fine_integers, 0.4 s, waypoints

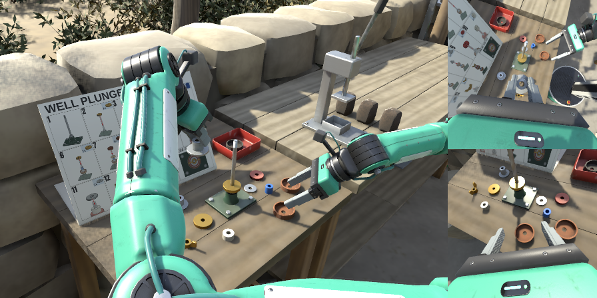R 584 111 74, 52 49 -71, 69 -73 0, 81. L 653 345 264, 19 -54 -82, -94 -33 0, 23. Camera 87 671 654, 69 -48 -54, -54 -84 5
58358,11135,7388,-24773,-9870,-10304,8138,65261,34482,26414,22055,-15659,6885,2274

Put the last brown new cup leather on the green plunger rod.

59021,11776,1901,-24683,-9907,-10191,8138,65226,34511,26457,22056,-15656,6890,1132
